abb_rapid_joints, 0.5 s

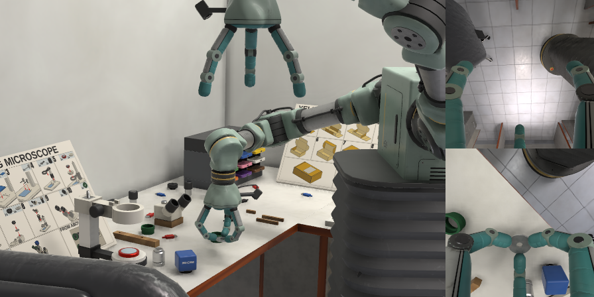R joints 66 35 -79 104 -146 112 135, 472 -159 46, 0 0 -100, 25 97 0, 27, tips 0 -21 132, 19 11 132, -18 11 132. L joints 151 50 -127 75 -119 148 -131, 427 421 505, -1 0 -100, 0 -100 0, 142, tips 0 82 147, 71 -41 147, -71 -41 147. Torso joints 334. Base. Camera 461 1526 638, 1 -98 -21, -100 -1 2
T_ROB_R: MoveAbsJ [66.2,35.2,-78.9,103.9,-146.2,111.7,134.9], vmax, fine, tool0;
T_ROB_R: g_MoveTo 26.7;
T_ROB_R: Set_thumb [0.0,-21.2,132.3];
T_ROB_R: Set_index [18.8,10.8,132.1];
T_ROB_R: Set_middle [-18.4,10.5,132.0];
T_ROB_L: MoveAbsJ [151.2,49.6,-126.7,75.4,-118.8,148.4,-130.9], vmax, fine, tool0;
T_ROB_L: g_MoveTo 142.1;
T_ROB_L: Set_thumb [0.0,82.0,146.6];
T_ROB_L: Set_index [71.1,-41.1,146.5];
T_ROB_L: Set_middle [-71.1,-41.0,146.5];
Set_torso [333.8];
Set_base [0.0,0.0,0.0];

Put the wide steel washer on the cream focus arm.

T_ROB_R: MoveAbsJ [79.1,38.7,-75.3,101.9,-140.5,116.6,126.6], vmax, fine, tool0;
T_ROB_R: g_MoveTo 12.1;
T_ROB_R: Set_thumb [0.0,-18.3,130.9];
T_ROB_R: Set_index [14.1,8.8,130.1];
T_ROB_R: Set_middle [-14.7,8.7,130.1];
T_ROB_L: MoveAbsJ [151.3,49.7,-126.7,75.5,-118.8,148.5,-130.8], vmax, fine, tool0;
Set_base [-0.2,0.0,0.0];
